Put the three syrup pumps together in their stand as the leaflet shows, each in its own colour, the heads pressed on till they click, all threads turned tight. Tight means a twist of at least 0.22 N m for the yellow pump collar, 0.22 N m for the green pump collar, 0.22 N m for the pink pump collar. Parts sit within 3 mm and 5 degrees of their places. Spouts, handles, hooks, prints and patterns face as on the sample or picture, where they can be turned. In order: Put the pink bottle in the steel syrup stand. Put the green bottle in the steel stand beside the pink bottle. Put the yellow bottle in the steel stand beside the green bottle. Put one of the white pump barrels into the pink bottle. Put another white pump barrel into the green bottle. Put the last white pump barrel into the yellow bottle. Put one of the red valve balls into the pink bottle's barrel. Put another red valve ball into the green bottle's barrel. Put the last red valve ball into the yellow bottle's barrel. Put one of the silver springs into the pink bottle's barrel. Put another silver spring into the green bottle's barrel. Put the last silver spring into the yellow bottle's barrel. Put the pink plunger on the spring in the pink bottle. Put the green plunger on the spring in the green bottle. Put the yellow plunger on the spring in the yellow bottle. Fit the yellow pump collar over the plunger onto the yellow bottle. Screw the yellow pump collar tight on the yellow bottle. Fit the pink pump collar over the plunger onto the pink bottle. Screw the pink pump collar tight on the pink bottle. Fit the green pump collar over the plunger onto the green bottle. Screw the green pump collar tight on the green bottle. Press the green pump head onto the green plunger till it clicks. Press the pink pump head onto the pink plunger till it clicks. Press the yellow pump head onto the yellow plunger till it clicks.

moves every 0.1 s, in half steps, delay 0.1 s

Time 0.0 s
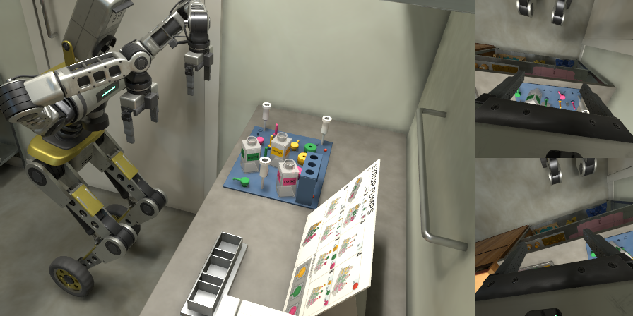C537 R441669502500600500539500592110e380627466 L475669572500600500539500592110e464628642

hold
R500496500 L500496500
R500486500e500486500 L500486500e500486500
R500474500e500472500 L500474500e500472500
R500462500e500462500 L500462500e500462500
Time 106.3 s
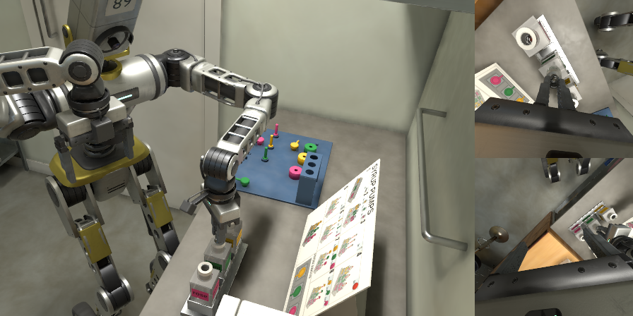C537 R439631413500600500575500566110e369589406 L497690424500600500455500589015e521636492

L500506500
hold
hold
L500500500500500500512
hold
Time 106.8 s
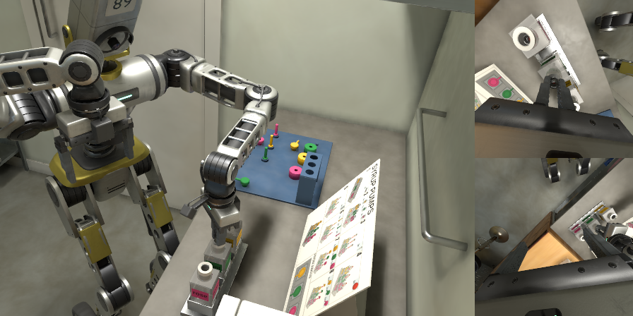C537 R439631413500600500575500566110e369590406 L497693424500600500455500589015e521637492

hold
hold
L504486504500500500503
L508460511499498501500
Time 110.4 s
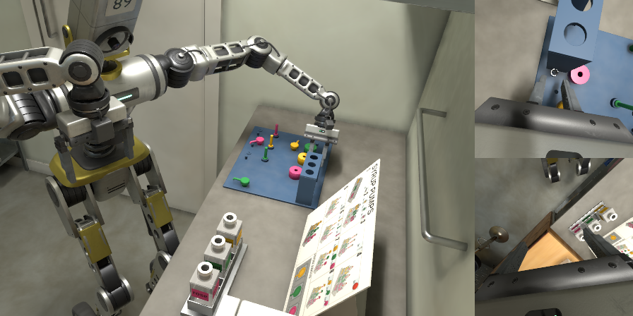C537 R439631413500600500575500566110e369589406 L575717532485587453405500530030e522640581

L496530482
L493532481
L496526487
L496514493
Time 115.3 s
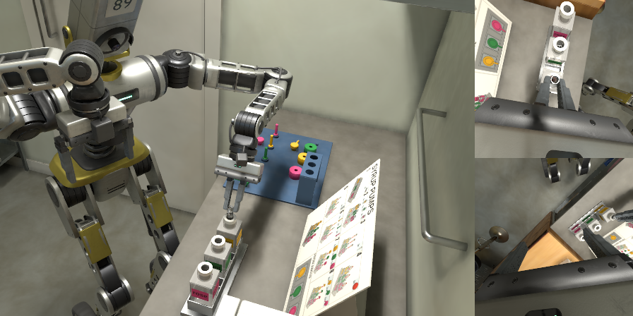C537 R439631413500600500575500566110e369590406 L504689445484587453405500532015e536646539

L500516500
hold
hold
hold
L500498500499500499512
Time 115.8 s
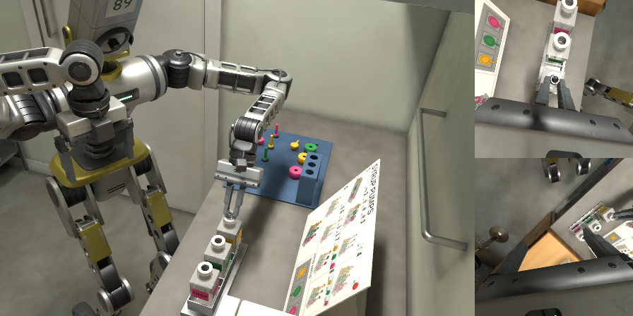C537 R439631413500600500575500566110e369590406 L504691445484587453405500532015e535648539

hold
L500500500
hold
L503494509501500501500
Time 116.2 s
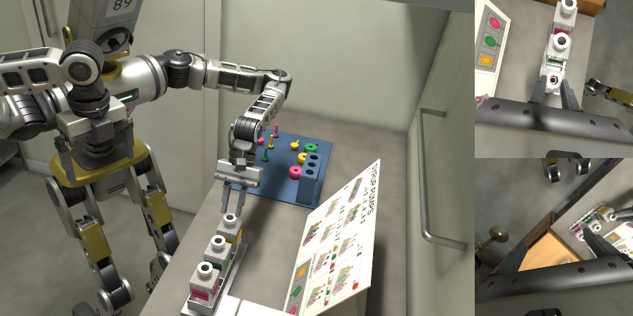C537 R439631413500600500575500566110e369590406 L504691445485587452405501532027e535647539

L508482523503500500500
L517484553506502497500
L528500590507504496500
L536514615510504496500
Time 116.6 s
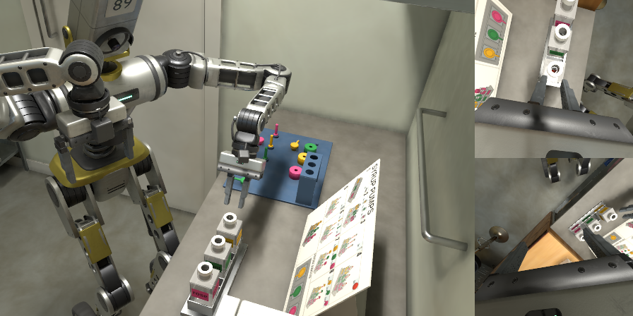C537 R439631412500600500575500566110e369590406 L507689453485588455406501533027e535646544

L539518624513506496500
L537520625514506495497
L537520625513506493500
L537518625513506493500
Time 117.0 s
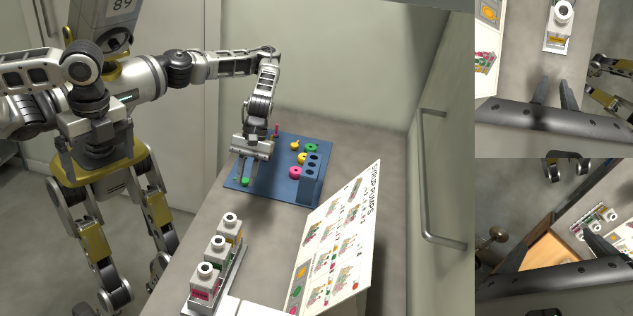C537 R439631412500600500575500566110e369590406 L514693480487592463407501536024e529642569

L537518625513506496500
L540518625513504496500
L540520625514504495500
L537520625513506493500e424468565
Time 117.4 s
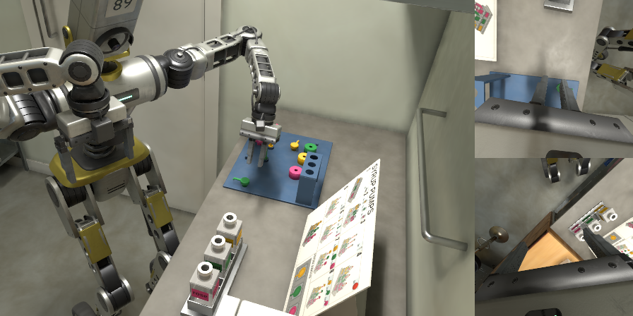C537 R439631413500600500575500566110e369590406 L523697507490595472408502540024e515634590

L537518625513506493500e425472555
L540516625511506495500e433474540
L540518625513506496500e440472530
L539520624514506495500e446478524
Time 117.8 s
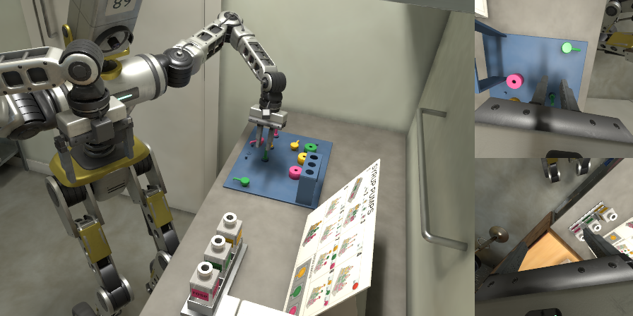C537 R439631413500600500575500566110e369589406 L531701534492598481410502544024e498627601

L539518624513506493500e454486519
L540516625513506493500e462488515
L540518625513506493500e470488509
L539518624514504495500e479494507
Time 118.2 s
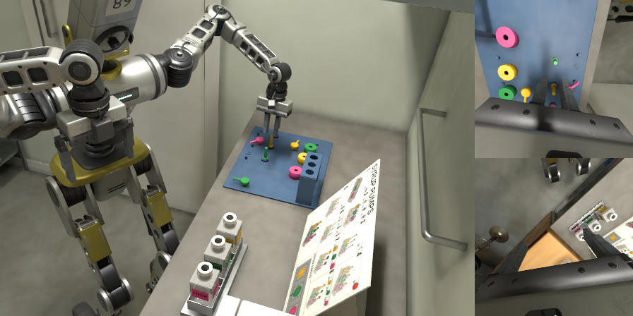C537 R439631413500600500575500566110e369589406 L539704561496599490412501548024e488623606

L536516621513504496500e487498504
L533514604510504496500e490502504
L524510577509504495500
L515506544
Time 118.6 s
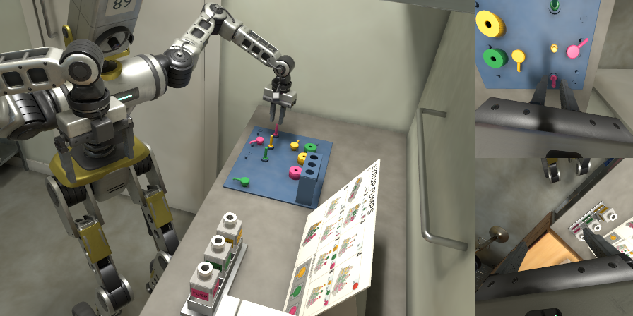C537 R439631413500600500575500566110e369590406 L546708585499600498413500550024e484623607

L507502519
hold
hold
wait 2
L500526500
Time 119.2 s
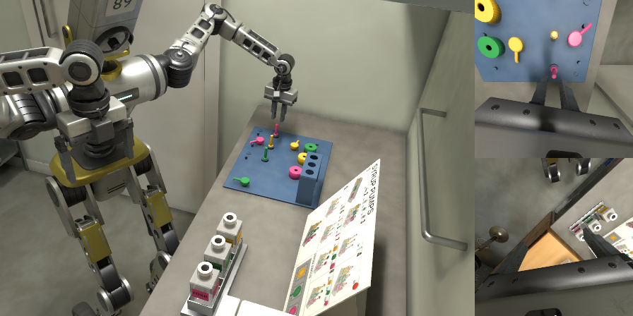C537 R439631413500600500575500566110e369590406 L547708589500600500414500551024e484623607

L500552500
L501554499
L499542499
L499524501
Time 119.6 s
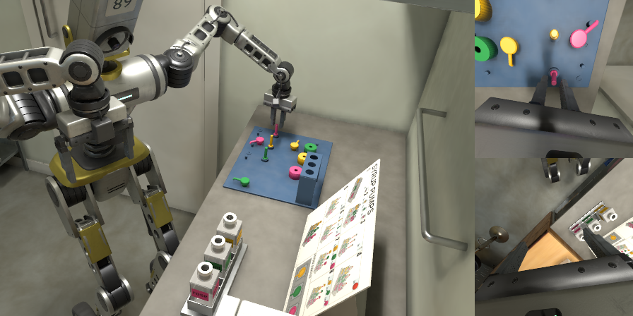C537 R440631413500600500575500566110e369590406 L547716589500600500414500551024e487625606

L500508500
hold
L500498500500500500483
L500498500
hold
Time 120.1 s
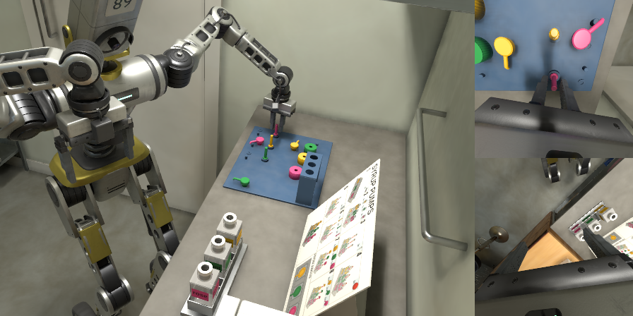C537 R439631413500600500575500566110e369590406 L547719589500600500414500551024e489626606

hold
hold
hold
hold
L500500500500500500497
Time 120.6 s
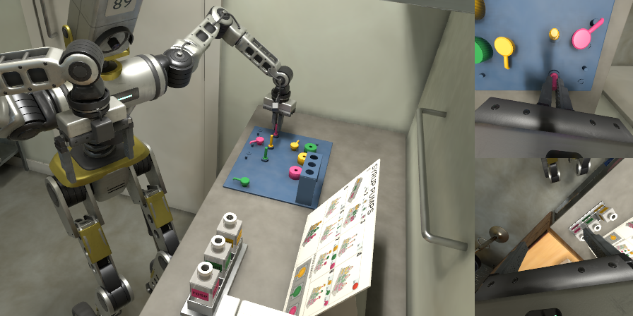C537 R439631413500600500575500566110e369590406 L547719589500600500414500551009e489625606

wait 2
L497474494
L495448483e474488508
L485428453
L477420425
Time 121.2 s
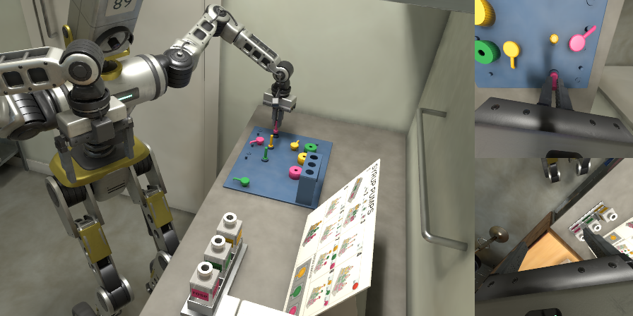C537 R439631413500600500575500566110e369589406 L546712586500600500414500551009e486624607

L469426405
L465440395500502500500e504492496
L464456388e523504492
L463470380e543512487
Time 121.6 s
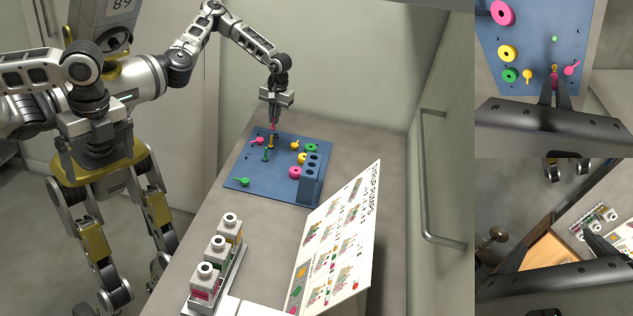C537 R439631412500600500575500566110e369590406 L540697565501600500414500551009e484620606

L463478378
L463482378499502501500
L461482379
L461480379
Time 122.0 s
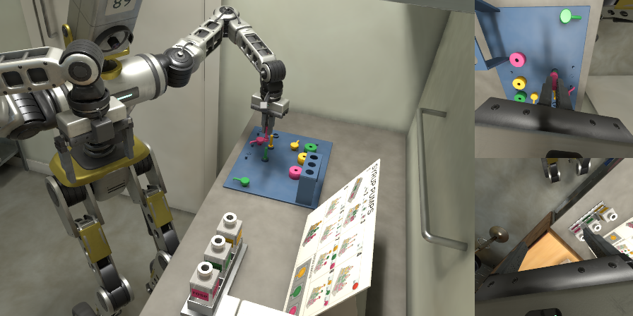C537 R439631413500600500575500566110e369589406 L532692539500600500415500552009e496623602

L461480379500500500500
L461480379
L461480379
L463480378
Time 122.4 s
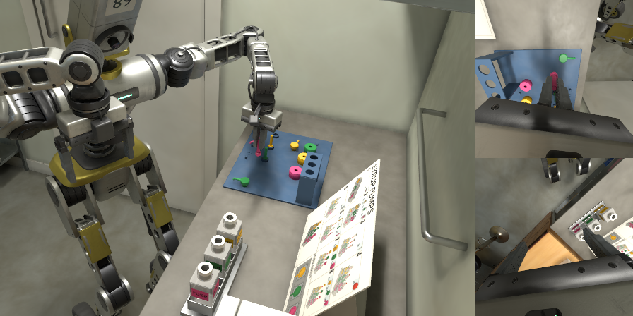C537 R439631413500600500575500566110e369589406 L524688513500600501415500553009e517633587

L463480378499502501500
L463480378e555536358
L460480378e538520352
L460480378e523496353
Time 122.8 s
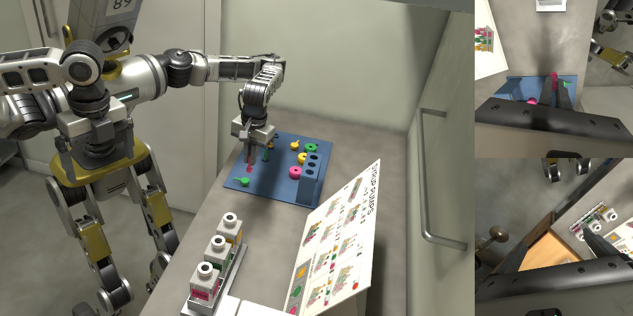C537 R440631413500600500575500566110e369589406 L516683486500600500415500553009e533644558

L460480378e508474362
L461480379499502499500e496468368
Re500500500 L461484379e484460377
L461486376e474464381
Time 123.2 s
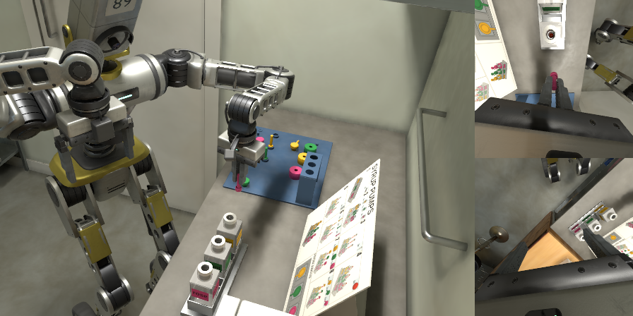C537 R439631413500600500575500566110e369589406 L508679460501600501416500554009e535641528

L461488376499502501500e459476382
L461494376e450488387
L461498376e440488394
L461500376
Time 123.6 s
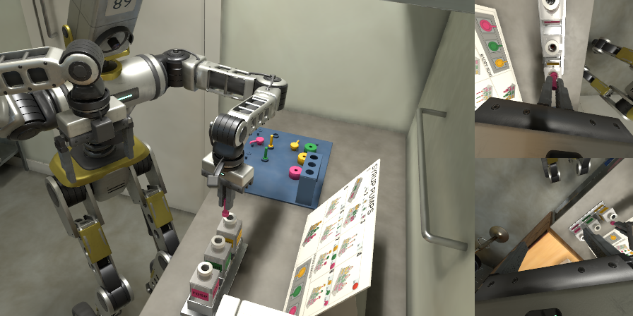C537 R440631413500600500575500566110e369589406 L500677434500600501416499554009e527635502

L461500379497502500500
L466500386
L475506413
L484512443
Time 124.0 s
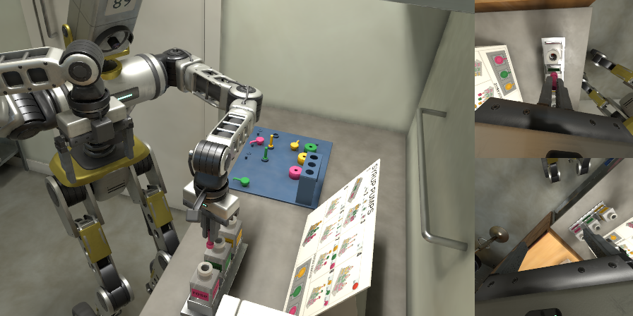C537 R439631412500600500575500566110e369589406 L492676409500600501416500555009e510632480

L495510472
hold
hold
hold
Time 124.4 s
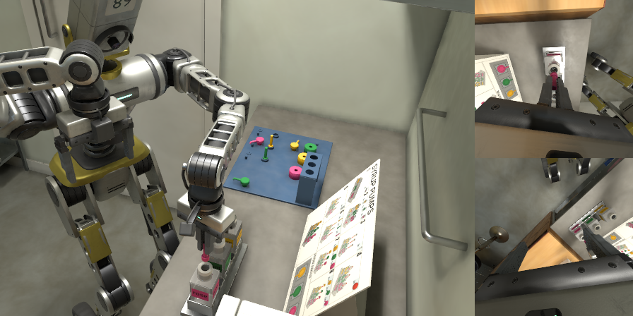C537 R439631413500600500575500566110e369589406 L490678404500600500416500555009e502632474

L499522499
L499542499
L501544499
L501536499
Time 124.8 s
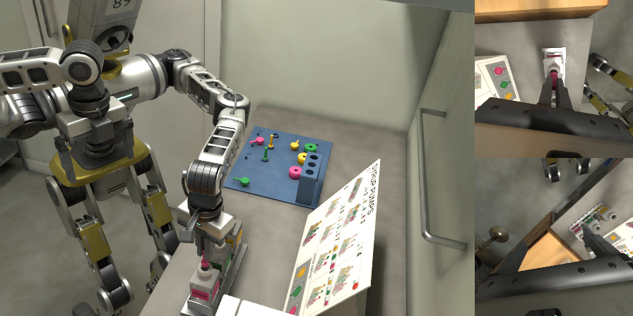C537 R439631413500600500575500566110e369589406 L490684404500600500416500555009e502634475

L500532500
L500528500
L500520500
hold
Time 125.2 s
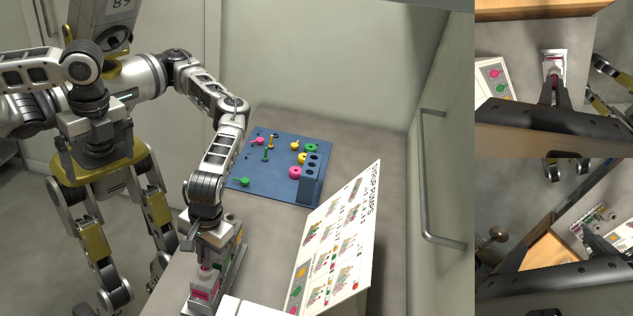C537 R439631413500600500575500566110e369589406 L490689403500600500416500555009e502637475

hold
L500504500
L500504500500500500512
hold
hold
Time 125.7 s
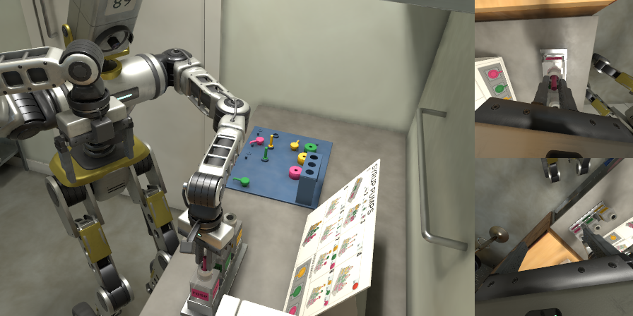C537 R439631413500600500575500566110e369589406 L490690404500600500416500555021e502638475

hold
L500494500500500500503
L501472501
L503448509
